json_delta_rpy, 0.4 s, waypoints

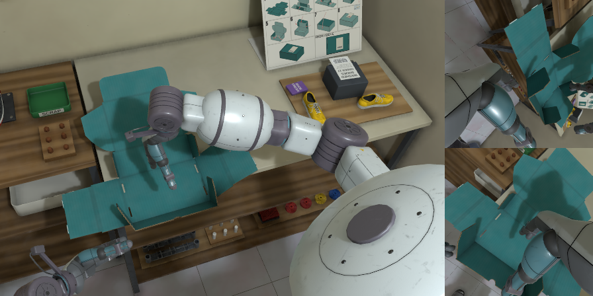R 669 131 949, -48 -7 -88, 87 10 -48, 119, tips 22 -14 152, 30 130 153, 5 130 155. L 528 281 879, 16 -99 1, -47 -7 88, 119, tips 22 13 152, 30 -128 154, 6 -130 155. Base. Camera -12 283 1995, 54 -26 -80, -35 -94 7

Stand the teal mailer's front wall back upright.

{"right": {"position": {"x": 3.8, "y": 13.5, "z": -46.8}, "rotation": {"roll": 0.7, "pitch": 0.0, "yaw": -1.0}, "thumb": {"thumb_x": 0.0, "thumb_y": -0.1, "thumb_z": 0.2}, "index": {"index_x": -0.1, "index_y": 0.0, "index_z": 0.1}, "middle": {"middle_x": 0.0, "middle_y": 0.2, "middle_z": 0.0}}, "left": {"position": {"x": 0.1, "y": -0.6, "z": 0.3}, "rotation": {"roll": 0.1, "pitch": -0.1, "yaw": 0.0}, "thumb": {"thumb_x": 0.1, "thumb_y": -0.4, "thumb_z": 0.0}, "index": {"index_x": 0.0, "index_y": -1.3, "index_z": -0.2}, "middle": {"middle_x": 0.0, "middle_y": 0.3, "middle_z": -0.1}}}
